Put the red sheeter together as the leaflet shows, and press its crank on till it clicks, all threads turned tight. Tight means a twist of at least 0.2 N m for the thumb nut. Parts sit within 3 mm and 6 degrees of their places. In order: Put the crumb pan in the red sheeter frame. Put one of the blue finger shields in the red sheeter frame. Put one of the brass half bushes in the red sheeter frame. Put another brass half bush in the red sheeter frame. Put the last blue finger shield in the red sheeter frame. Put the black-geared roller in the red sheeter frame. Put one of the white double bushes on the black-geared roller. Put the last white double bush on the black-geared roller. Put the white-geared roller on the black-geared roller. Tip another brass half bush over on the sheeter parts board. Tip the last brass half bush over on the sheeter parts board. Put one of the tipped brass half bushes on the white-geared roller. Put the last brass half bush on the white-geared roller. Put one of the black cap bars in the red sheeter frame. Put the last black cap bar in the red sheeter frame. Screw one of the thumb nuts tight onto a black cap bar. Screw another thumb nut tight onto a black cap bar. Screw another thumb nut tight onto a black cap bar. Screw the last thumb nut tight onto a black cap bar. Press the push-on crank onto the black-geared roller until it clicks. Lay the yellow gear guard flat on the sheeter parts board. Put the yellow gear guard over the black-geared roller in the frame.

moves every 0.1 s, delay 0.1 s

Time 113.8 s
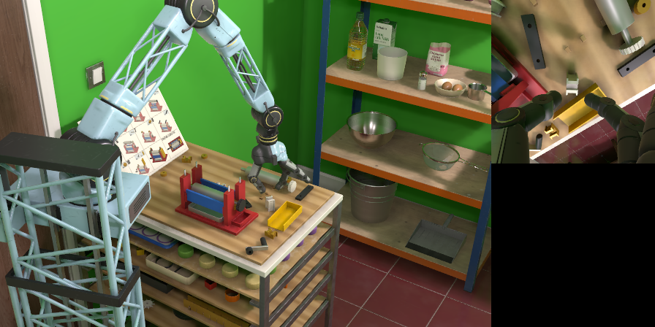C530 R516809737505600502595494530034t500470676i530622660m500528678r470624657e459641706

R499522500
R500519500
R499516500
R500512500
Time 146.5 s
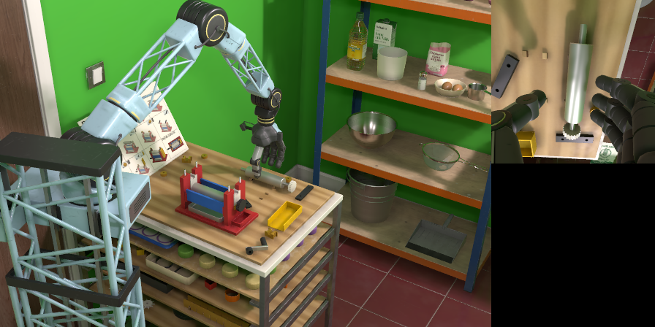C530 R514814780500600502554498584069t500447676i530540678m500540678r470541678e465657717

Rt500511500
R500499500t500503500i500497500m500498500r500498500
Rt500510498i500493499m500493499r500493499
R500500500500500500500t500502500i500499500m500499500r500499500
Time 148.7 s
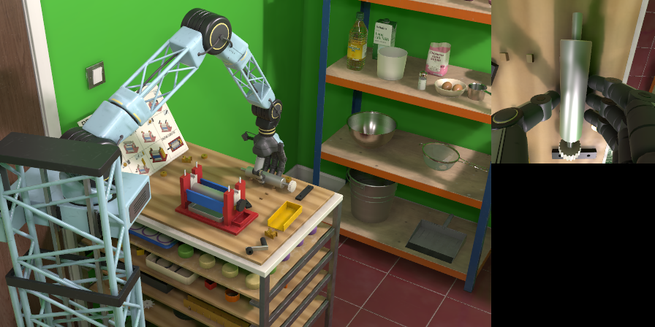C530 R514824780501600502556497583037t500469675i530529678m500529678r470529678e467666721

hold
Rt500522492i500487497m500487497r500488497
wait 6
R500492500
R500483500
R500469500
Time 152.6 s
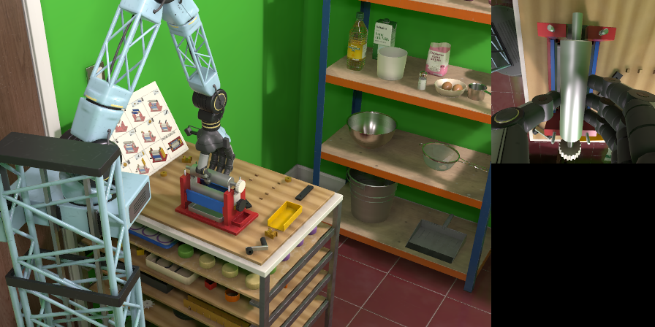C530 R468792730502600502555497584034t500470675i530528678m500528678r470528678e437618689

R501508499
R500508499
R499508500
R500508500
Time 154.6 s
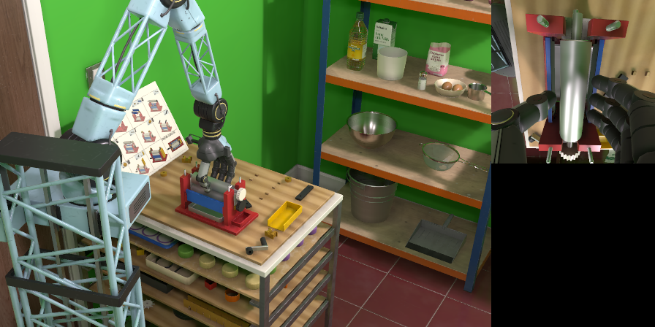C530 R469800730502600502555497584051t500462676i530536678m500536678r470535678e442623694

hold
hold
hold
hold
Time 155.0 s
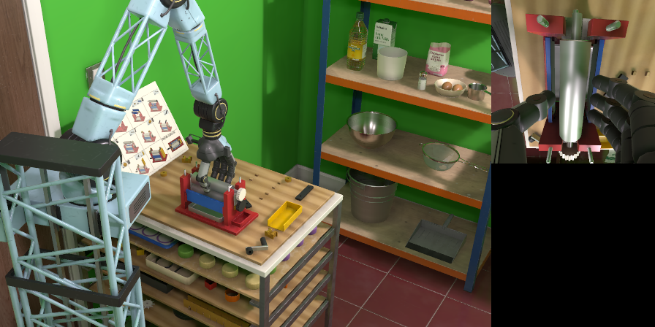C530 R469800730502600502555497584053t500461676i530537678m500537678r470536678e442623694

R500488500
R500475500
R499467499
R499470499
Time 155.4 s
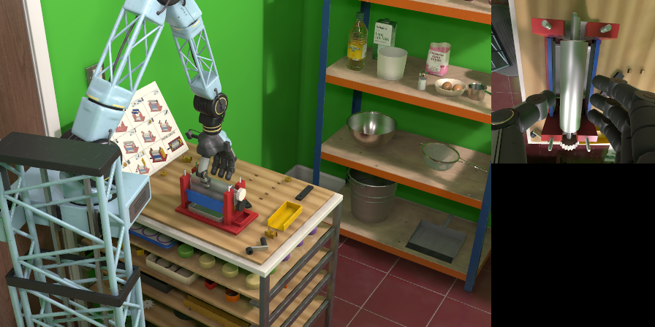C530 R469793730502600503555497584053t500461676i530537678m500537678r470536678e439620691

R500482500
hold
hold
hold
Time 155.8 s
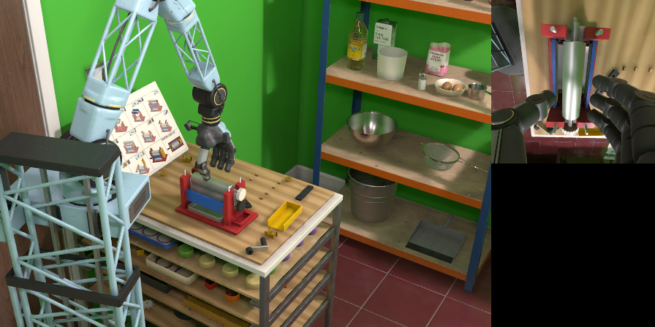C530 R469787730502600502555497584053t500461676i530537678m500537678r470536678e434615686

hold
Rt500498501i500505501m500503501r500505501
Rt500485505i500520502m500516504r500523503
Rt500465505i500551500m500533504r500555499
Rt500453499i500568488m500545499r500572486
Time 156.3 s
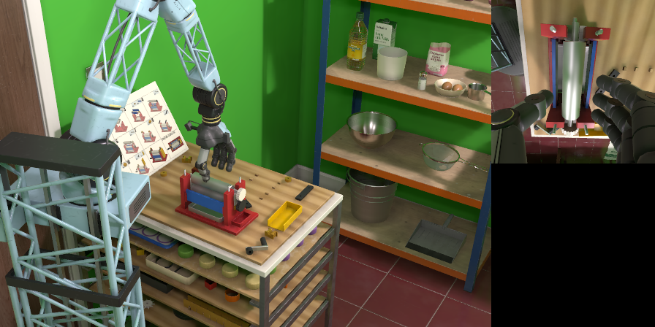C530 R469787730502600502555497584069t500453679i530549680m500546681r470549681e434615686

Rt500459495i500558482m500537496r500563477
Rt500476494i500539479m500523495r500530485
Rt500489497i500519487r500514490
Rt500495498i500511492r500507493
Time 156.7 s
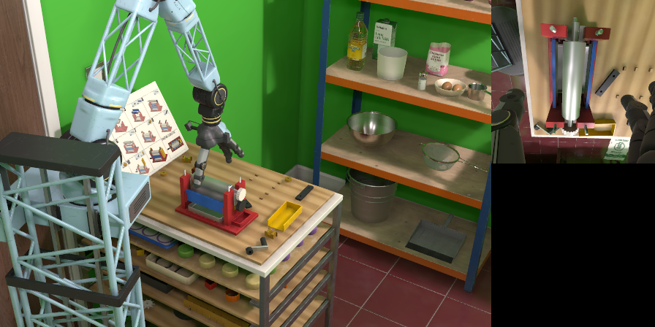C530 R469787730502600502555497584152t500411677i530617663m500588679r470618663e434615686

Rt500497499i500505496
R498499507500499502500t500502499m500496500
R495497520501497504500t500507500m500492500
R491496535502495507500t500510500m500490500
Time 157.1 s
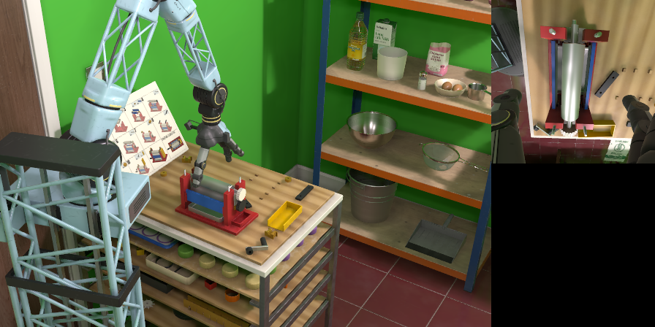C530 R468787732500600502554498584152t500409676i530624657m500587678r470619662e435616686

R487495548503494509500t500510500m500490500
R484495558504493511500t500510500m500490500
R483494563505492511500t500508500m500490500
R482495564506491512500t500507500m500489500
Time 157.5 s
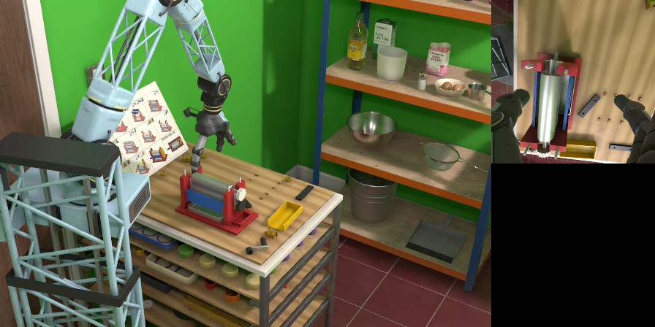C530 R462785752487599505546501589129t500422677i530624657m500574678r470619662e441619689

R482497564506491512500t500506499m500489500e532526514
R483501563506492512500t500507499m500489500e534530517
R483507562507492512500t500507499m500489500e533535522
R483517559507493511500t500508500m500488500e533540526
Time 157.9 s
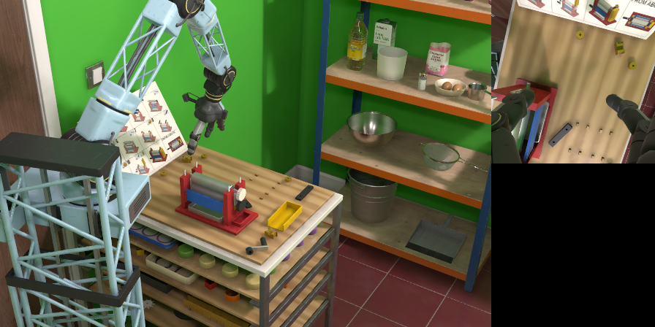C530 R455784777471595509535502594108t500429676i530624657m500561678r470619662e451629696

R485528554507494510500t500509500m500488500
R487538549506495509500t500509500m500488500
R488544545506495508500t500509500m500488500e522553535
R487547543506495508500t500509500m500488500e512552539
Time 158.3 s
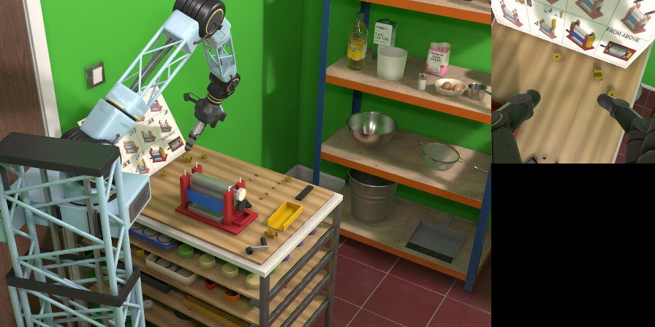C530 R448795798457590513526499596085t500438676i530624657m500547678r470619662e463647708

R487548542507495507500t500510500m500488500
R489545538506496506500t500510500m500489500
R493537530505497505500t500510500m500489500
R494525521504498503500t500510500m500495500
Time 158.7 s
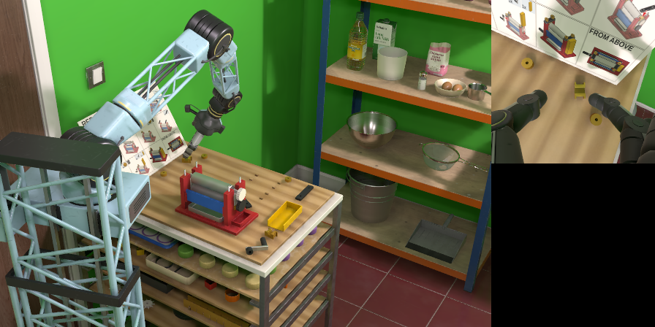C530 R443813814448584515520494598061t500449676i530624657m500533678r470619662e469669722

R496512510t500511500m500495500
Rt500512500m500497500
R500500499t500512500m500497500
R501501499t500512500
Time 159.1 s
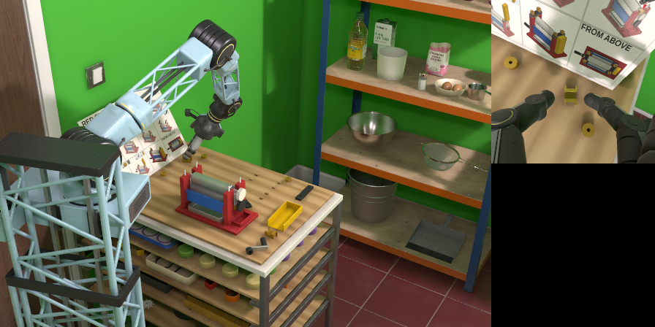C530 R442817818446583517519492598043t500461676i530624657m500527678r470619662e470678726

Rt500503499m500495499r500505496
Rt500509497i500496503m500483494r500502498
Rt500503500i500500499m500501500r500505495
Rt500502500i500501499m500501500r500504496
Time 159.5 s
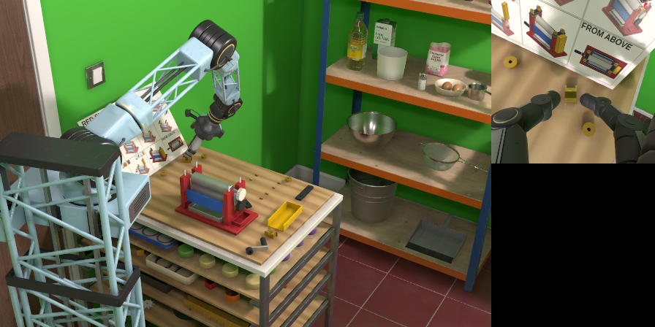C530 R442818818446583517519492598024t500470675i530622659m500517675r470620661e471678726

Rt500501501m500509503r500505496
hold
Rr500505496
Rr500504496
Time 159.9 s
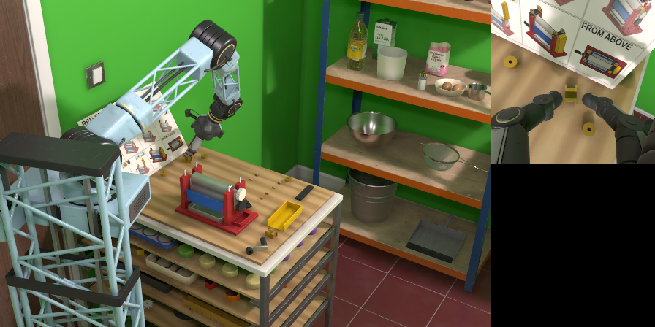C530 R442818818446583517519492598030t500472676i530625657m500525678r470622660e471678726

R501501500r500502498
R501508500500500501500
R501517499499500501500
R500521499
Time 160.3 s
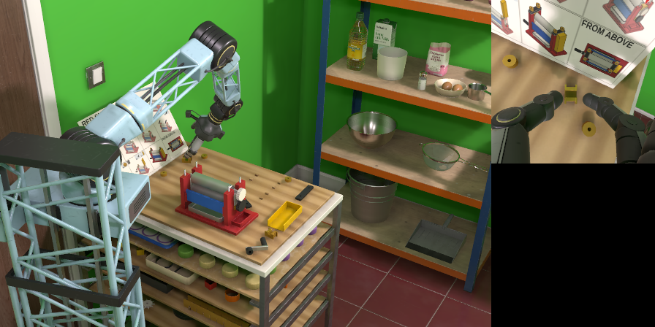C530 R442820818446582517519492598030t500472676i530624657m500525678r470624657e471679726

R500518500
R500511500
hold
hold
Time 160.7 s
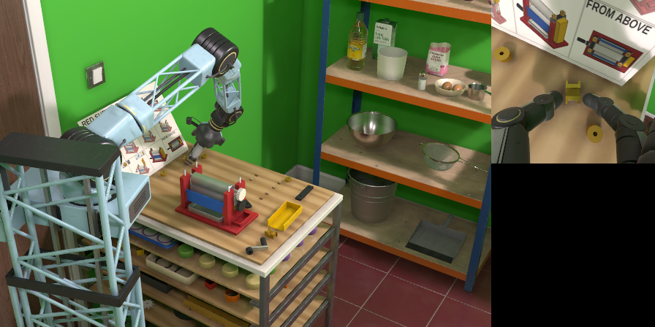C530 R442826818445582516519493598030t500472676i530624657m500525678r470625657e472684728

hold
Rt500502500m500497500
R499500500t500506500m500495500
Rt500509500m500495500
Rt500504500m500495500
Rm500495500
